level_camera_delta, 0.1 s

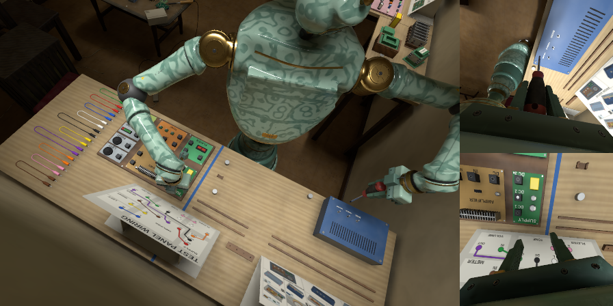R -114 903 288, 0 100 0, 99 -1 -15, 54. L 571 761 258, -28 95 11, -37 0 -93, 33. Base. Camera 1034, 9 89 44, 100 -10 0

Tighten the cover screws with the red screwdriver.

R500500500 L518500490499462500490 B500500500
